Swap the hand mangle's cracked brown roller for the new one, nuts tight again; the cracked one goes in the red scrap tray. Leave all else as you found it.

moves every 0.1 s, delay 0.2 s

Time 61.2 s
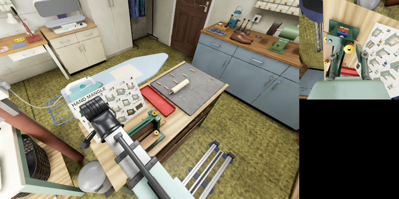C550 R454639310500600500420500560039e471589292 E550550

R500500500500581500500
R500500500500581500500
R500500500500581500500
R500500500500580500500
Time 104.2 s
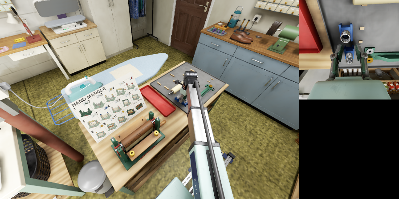C550 R564682405500600500576500566037e562624380 E550550

R472451472500509500500
R460452461500515500500
R453454454499521500500
R450456451499525500500
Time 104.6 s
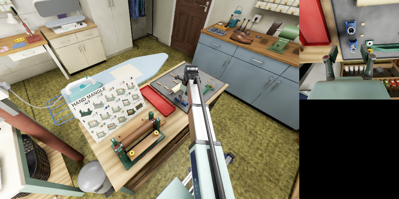C550 R560668401500600501578500562065e558613376 E550550

R449458450500528500500
R448458449500530500500
R448458449500530501500
R448459449500530501500
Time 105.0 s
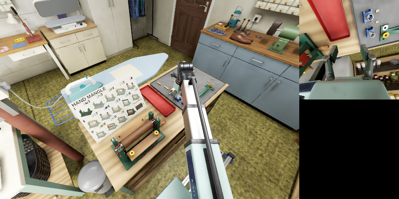C550 R545653386500600500591500541065e545600361 E550550

R447461448500530501500
R446466447499530500500
R444471445499531500500
R443479444499531500500
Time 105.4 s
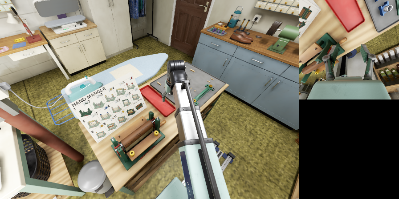C550 R528640369500600501600500508065e530589345 E550550

R442486443500531501500
R443492444500530501500
R445495447500530501500
R450498451499530501500
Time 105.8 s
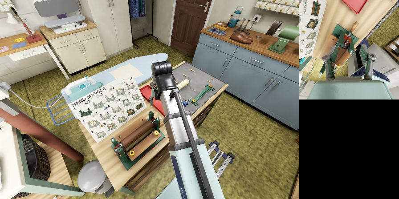C550 R510632351501600500597499474065e515583328 E550550

R455501456499530501500
R462504463500527501500
R467507469500524500500
R475511476500518500500
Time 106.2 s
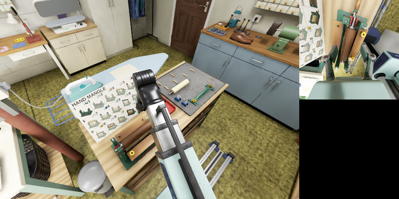C550 R493630335500600500582500443065e502582313 E550550

R482514483499513501500
R490514491
R496512496
hold
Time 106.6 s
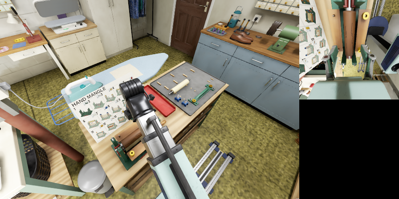C550 R484633326501600500568500427065e495585305 E550550

R500503500500500500500
R500501500
hold
hold
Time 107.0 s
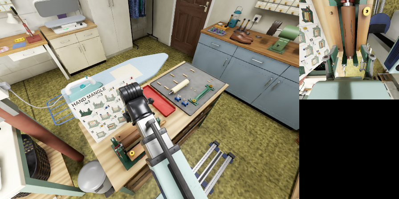C550 R483636325500600500565500424065e494588304 E550550

hold
R500507500
R500516500
R500529500
R500538500
R500543500
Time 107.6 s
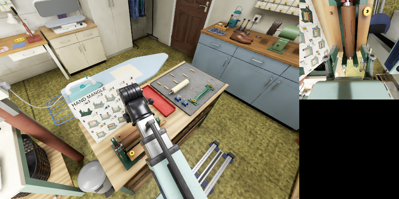C550 R483638325500600500565500424065e494589304 E550550

R500544500
R500539500
R500533500
R500523500
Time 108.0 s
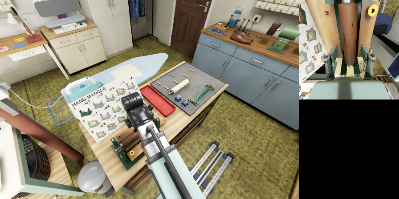C550 R483649325500600500565500424065e495600304 E550550

R500516500
hold
R500504500
hold
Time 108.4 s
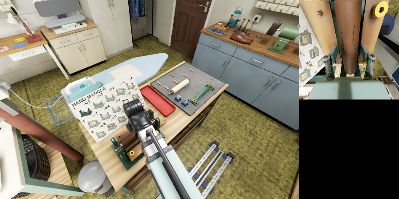C550 R483660325500600500565500424065e495607303 E550550

R500500500500500500460
R500500500500500500460
R500500500500500500460
hold
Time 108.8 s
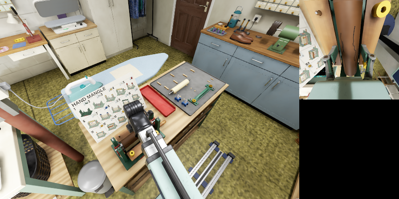C550 R483661325500600500565500424065e495608303 E550550

R500501500500500500467
hold
hold
hold
hold
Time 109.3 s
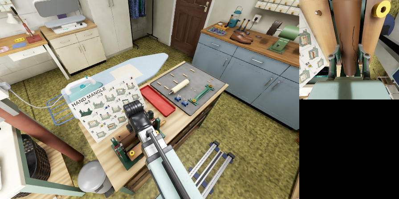C550 R483661325500600500565500424046e495608303 E550550

hold
R500493500
R500483500
R500468500
R500455499
R500445500
R500443500
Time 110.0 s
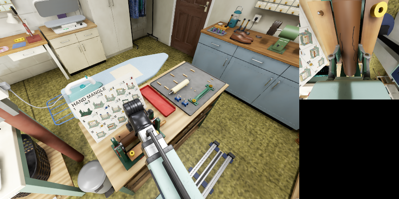C550 R483657325500600500565500424046e495605303 E550550

R501444502500499500500
R504450507500497500500
R511460523500492500500
R520471541500484500500
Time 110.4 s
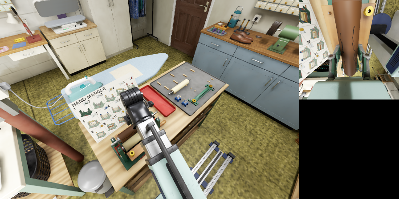C550 R483642325500600500565500424046e495591304 E550550

R529483560500475500500
R535491571500468500500
R538496577500463499500
R539498580501461499500
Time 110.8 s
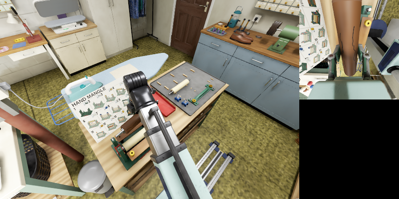C550 R488630335499600500576500435046e498581314 E550550

R540498581501460499500
R540498581501460500500
R540499580500460500500
R539503579500459500500
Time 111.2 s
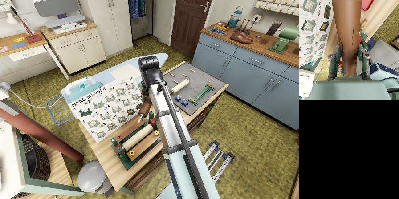C550 R500629361500600500596500472046e507580338 E550550

R536513574500459500500
R532527565501460500500
R524545550501461500500
R517559534501464500500
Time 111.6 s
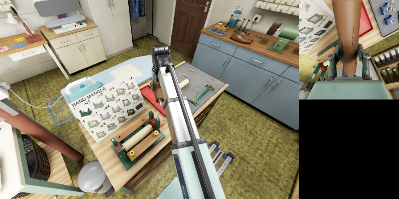C550 R513630386500600499598501518046e517580363 E550550

R509565520501471500500
R506565511501479500500
R503559505
R501551501
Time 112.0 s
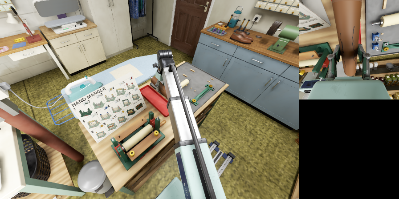C550 R519644399499600500585501552046e523594376 E550550

R500541499500498499500
R499532499
R499521499
R500514500500500500500
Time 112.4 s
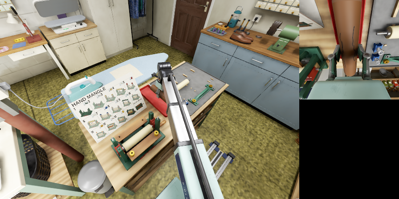C550 R520666401500600500577500564046e524611377 E550550

hold
hold
hold
hold
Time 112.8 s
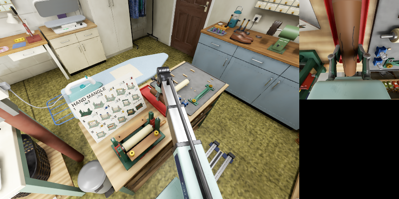C550 R520672401500600500577500564046e523616377 E550550

hold
R500498499
R499498499
hold
hold
R500497499
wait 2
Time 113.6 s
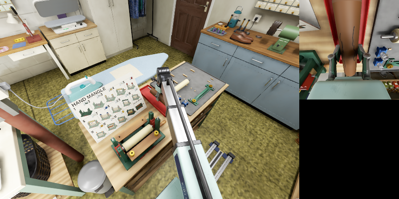C550 R520673401500600500577500564046e523616376 E550550

R496500504
R492503509
R485508516
R482511521
R481515521500499500500
R484518518
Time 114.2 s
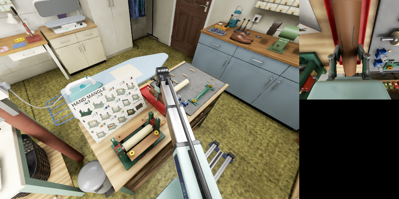C550 R518674404500600500577500564046e521617379 E550550

R489519511
R494519506
R498517502
R500513500
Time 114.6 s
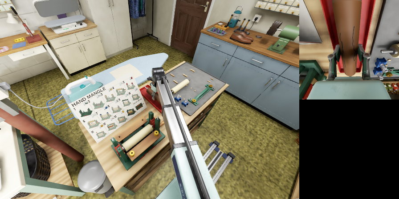C550 R512680410500600500576500565046e516623385 E550550

R500508500
R500505500
hold
hold
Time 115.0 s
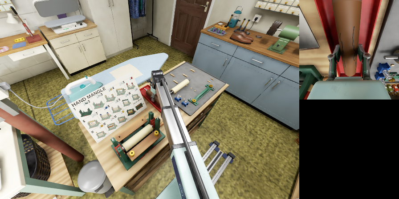C550 R512685410500600500576500565046e516628385 E550550

hold
R500501499500500500511
hold
hold
hold
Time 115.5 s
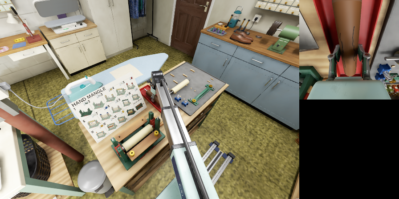C550 R512686410500600500576500565046e516628386 E550550

hold
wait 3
R500493500
R500485500500500500508
R501472501
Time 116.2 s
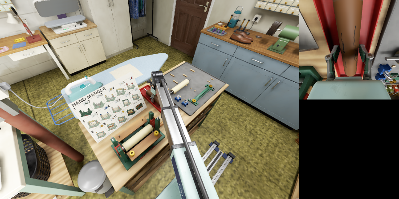C550 R512686410500600500576500565057e516629386 E550550

R503463502500502500500
R514462509500508500500
R527467518500517500500
R545476529500528500500
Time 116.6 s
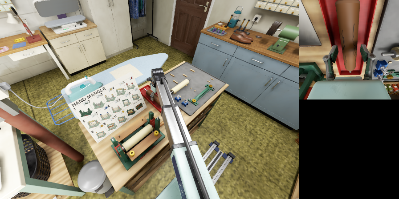C550 R512681410500600500576500565064e516622386 E550550

R557483538500537500500
R566488543500543500500
R568491545500546500500
R567492543500547500500
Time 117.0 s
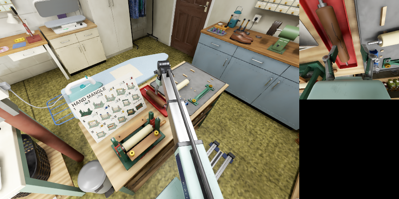C550 R524670418500600500590500543065e526614393 E550550

R563493541500547500500
R557495537500547500500
R552497533500547499500
R545500529500547499500
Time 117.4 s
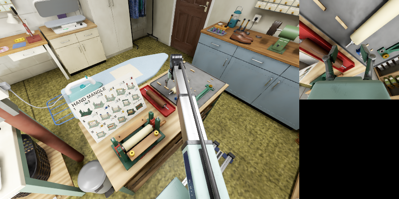C550 R545667432500600500600500492065e545612407 E550550

R538504524500544499500
R528509519500537500500
R520513513500528500500
R511513507500517500500
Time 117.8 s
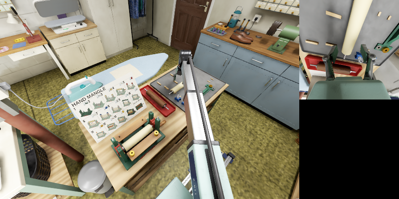C550 R559667441500600500586500449065e559611418 E550550

R506510503
R501506501
hold
hold
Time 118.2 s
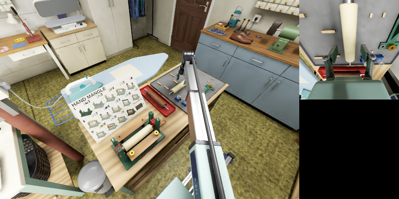C550 R566671446500600499566500425065e564615421 E550550

hold
R500507499
R500514499
R500524499
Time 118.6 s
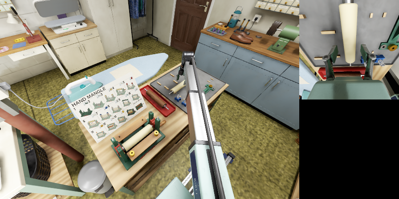C550 R566672446500600500566500425065e564615421 E550550

R500530499
R500530499
R500526499
R500519500
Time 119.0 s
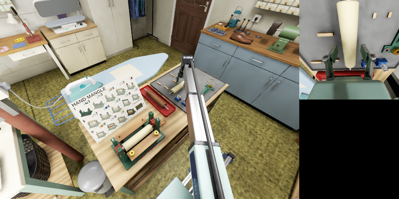C550 R566679445500600500566500425065e564621421 E550550

R500513500
R500507500
hold
hold
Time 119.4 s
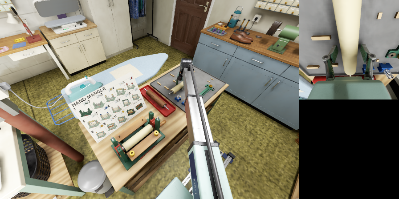C550 R566685445500600500566500425065e564627421 E550550

R500500500501500500460
R500500500501500500460
R500500500500500500460
hold
R500500500500500500467
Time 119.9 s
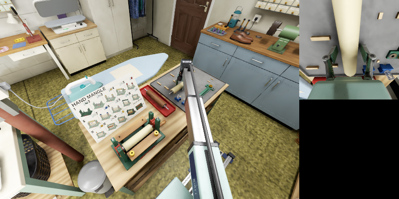C550 R566686445500600500566500425065e564628420 E550550

hold
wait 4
R500493500
R500485500
R500471500
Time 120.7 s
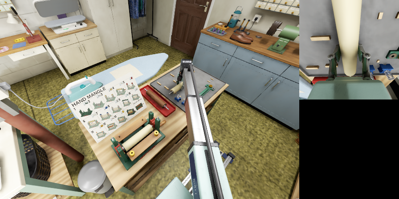C550 R566686445500600500566500425046e564628420 E550550

R499460498
R496451494
R490450486
R480448472
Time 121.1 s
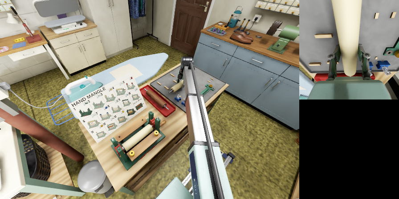C550 R566679445500600500566500425046e564622420 E550550

R470449457
R463451445
R459454439
R457455437
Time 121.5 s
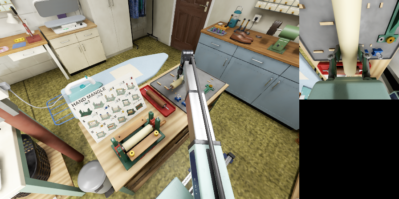C550 R561664438500600500566500425046e559608413 E550550

R457456437
R456456436
R456456436
R456458436
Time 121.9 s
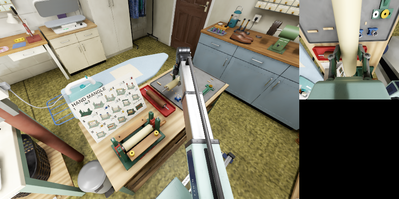C550 R547649418500600501566500425046e547596393 E550550

R456461435
R454467433
R453474431
R452482429
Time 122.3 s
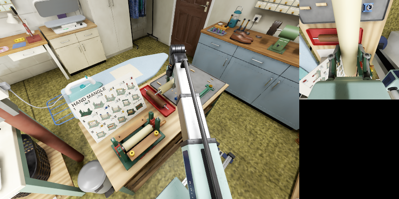C550 R533636398500600501566500425046e535585373 E550550

R451489429
R450495428
R450497428
R450498428
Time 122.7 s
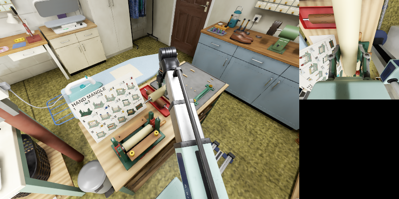C550 R520630378500600501566500425046e522580351 E550550

R451498428
R452499430
R454500432
R457504438
